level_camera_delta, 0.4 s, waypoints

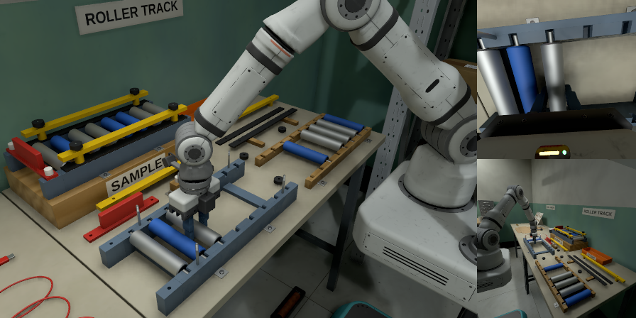R -81 580 636, -1 100 1, 63 0 78, 33. Base. Camera 622, 1 52 85, 100 -2 0

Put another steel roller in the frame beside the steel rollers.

R500500500500500500515 B500500500
